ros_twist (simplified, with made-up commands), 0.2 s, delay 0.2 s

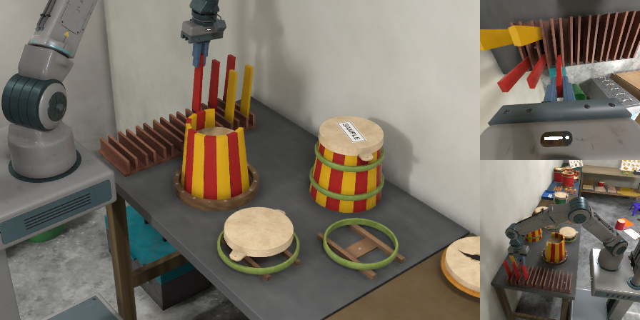R 608 139 200, -10 7 -99, -99 4 10, 10. Camera -479 -1368 1071, 53 65 -54, 78 -63 1

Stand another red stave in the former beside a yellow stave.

twist: {linear: {x: -0.026, y: -0.196, z: 0.039}, angular: {x: 0.00, y: -0.01, z: 1.05}}
gripper: {position: 0.000}
